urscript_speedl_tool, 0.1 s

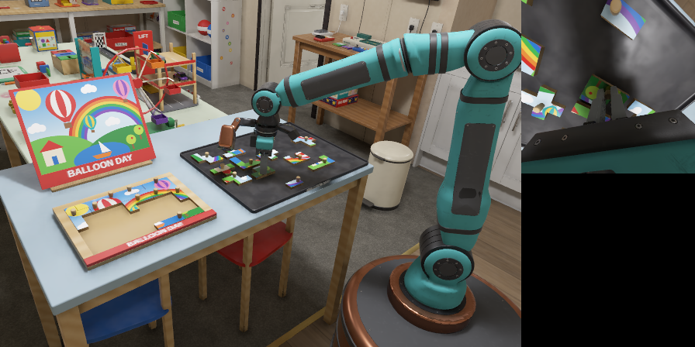R 45 614 1081, 0 100 0, -10 0 -99, 11. Camera 1422, 3 50 86, 100 -6 0

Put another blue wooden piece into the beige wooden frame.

speedl(in_tool([-0.020, 0.029, -0.100, 0.00, 0.00, 0.00]), a=5)
rq_move(255)
